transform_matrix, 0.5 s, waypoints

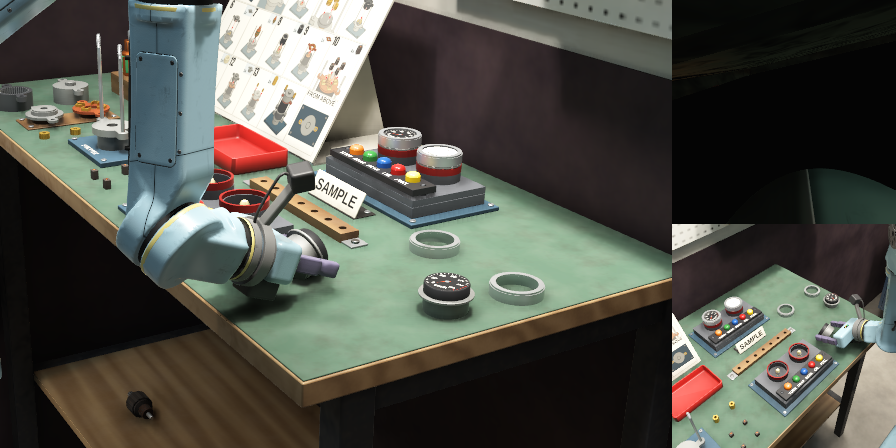R 492 -234 27, 93 3 -38, -3 100 1, 70. Camera -102 -1145 496, 52 78 -36, 84 -55 3
matrix: -0.375 -0.033 0.926 0.492 -0.002 0.999 0.035 -0.234 -0.927 0.011 -0.375 0.027; gripper: 0.070

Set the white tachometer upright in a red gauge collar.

matrix: -0.815 -0.035 0.579 0.492 -0.022 0.999 0.028 -0.239 -0.580 0.010 -0.815 0.031
